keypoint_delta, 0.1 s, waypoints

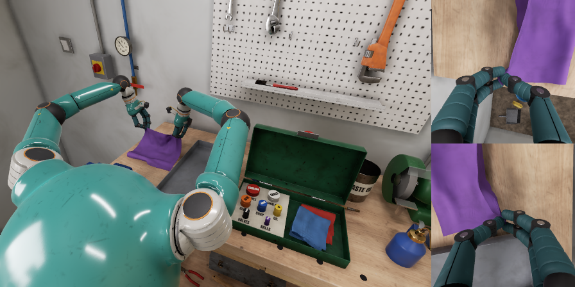R -145 569 922, -19 95 26, 44 -15 88, 0, tips 0 -6 143, 12 5 145, -12 5 144. L -321 569 988, 32 95 5, -30 16 -94, 0, tips 0 3 142, 12 -5 144, -12 -5 145. Base. Camera 665, 3 55 83, 100 -5 0

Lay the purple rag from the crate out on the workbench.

R500499501499501497499501497t500513493i500488495m500489495 L500500500500500496500500496t500487492i500511495m500511494 B501500500
